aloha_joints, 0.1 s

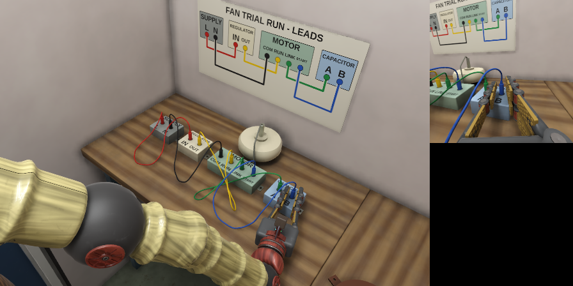R joints 26 50 72 25 126 66 26, 830 -162 886, 93 37 -4, 37 -93 0, 22. Torso joints 299. Base. Camera 264 -442 1597, 52 54 -66, 73 -69 1
[0.456, 0.877, 1.249, 0.431, 2.196, 1.159, 0.459, 0.17, 0.299, 0.000, 0.000, 0.000]

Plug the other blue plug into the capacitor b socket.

[0.479, 0.820, 1.290, 0.468, 2.177, 1.173, 0.448, 0.17, 0.299, 0.000, 0.000, 0.000]
